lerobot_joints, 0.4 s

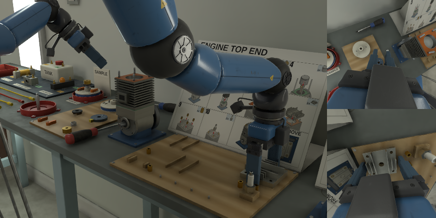R joints 9 22 58 0 -80 81, 550 -289 15, 0 0 -100, -100 0 0, 93. L joints 24 10 96 36 -84 -57, 578 295 189, 54 -40 -74, -60 -80 0, 24. Torso joints 798. Base. Camera -175 -603 415, 72 61 -31, 65 -76 0
{"right_j1.pos": 8.8, "right_j2.pos": 21.9, "right_j3.pos": 57.9, "right_j4.pos": -0.2, "right_j5.pos": -79.7, "right_j6.pos": 81.5, "right_grip.pos": 99, "left_j1.pos": 24.0, "left_j2.pos": 9.9, "left_j3.pos": 96.3, "left_j4.pos": 35.9, "left_j5.pos": -83.8, "left_j6.pos": -57.5, "left_grip.pos": 25, "t1.pos": 797.6, "forward.pos": 0.0, "left.pos": 0.0, "turn_left.pos": 0.0}

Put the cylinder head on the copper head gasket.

{"right_j1.pos": 8.8, "right_j2.pos": 21.9, "right_j3.pos": 58.0, "right_j4.pos": -0.2, "right_j5.pos": -79.9, "right_j6.pos": 81.5, "right_grip.pos": 74, "left_j1.pos": 24.0, "left_j2.pos": 9.9, "left_j3.pos": 96.4, "left_j4.pos": 35.9, "left_j5.pos": -83.8, "left_j6.pos": -57.5, "left_grip.pos": 25, "t1.pos": 797.6, "forward.pos": -0.1, "left.pos": -0.2, "turn_left.pos": 0.0}
